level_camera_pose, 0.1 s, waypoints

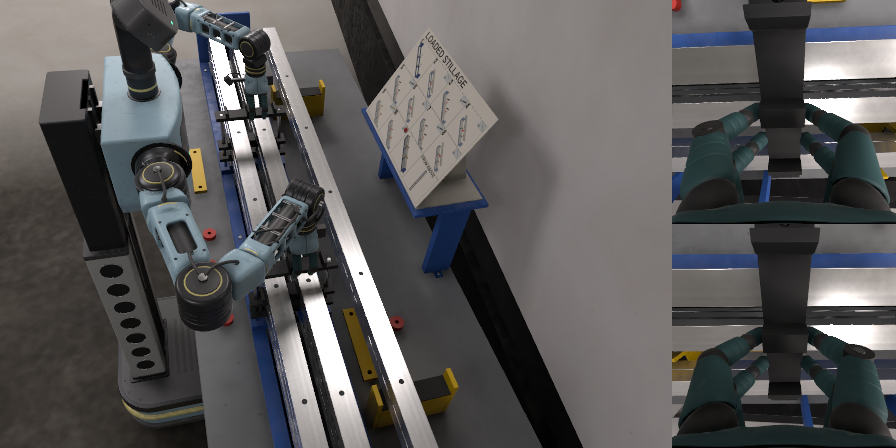R -3 1011 792, 0 100 0, -27 0 96, 33, tips 19 -24 130, 19 26 130, -19 25 130, -19 -24 130. L -161 1009 1371, 0 100 0, -22 0 97, 33, tips 19 23 130, 19 -26 130, -19 -25 130, -19 25 130. Base. Camera 1265, 6 74 67, 100 -8 0
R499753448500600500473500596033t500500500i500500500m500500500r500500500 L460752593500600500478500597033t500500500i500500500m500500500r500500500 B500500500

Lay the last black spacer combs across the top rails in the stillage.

R499755448500600500474500597019t500522493i500464482m500462482r500534484 L460755593500600500476500597018t500476491i500534486m500535484r500470487 B499500500
